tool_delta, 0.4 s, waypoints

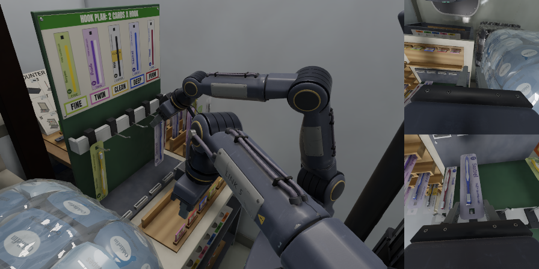R -119 447 779, -56 77 31, -50 -1 -87, 53. L 0 438 379, -18 98 10, -50 0 -86, 17. Base. Camera 721, 4 54 84, 100 -8 0

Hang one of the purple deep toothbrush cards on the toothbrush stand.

R478500524498496501493 L500499500 B499500500
